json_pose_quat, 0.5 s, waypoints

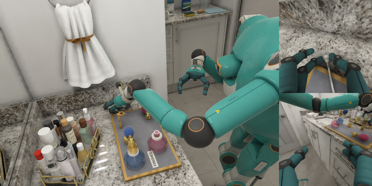R 296 30 76, 16 94 -30, 99 -16 1, 91, tips 0 -55 145, 12 54 147, -12 54 147. L 652 100 21, 59 -37 -72, -71 -67 -24, 25, tips 0 18 146, 12 -37 147, -12 -12 148. Base. Camera 352 873 633, 18 -81 -55, -98 -15 -10
{"right": {"position": [0.296, 0.030, 0.076], "rotation": [0.377, -0.613, -0.525, -0.454], "gripper": 0.091, "thumb": [0.000, -0.055, 0.145], "index": [0.012, 0.054, 0.147], "middle": [-0.012, 0.054, 0.147]}, "left": {"position": [0.652, 0.100, 0.021], "rotation": [0.040, 0.834, -0.407, 0.372], "gripper": 0.025, "thumb": [0.000, 0.018, 0.146], "index": [0.012, -0.037, 0.147], "middle": [-0.012, -0.012, 0.148]}, "base": [0.000, 0.000, 0.000]}

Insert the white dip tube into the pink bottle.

{"right": {"gripper": 0.092}, "left": {"position": [0.637, 0.114, 0.062], "rotation": [0.013, 0.863, -0.359, 0.355], "gripper": 0.011, "thumb": [0.000, 0.017, 0.146], "middle": [-0.012, -0.004, 0.144]}}
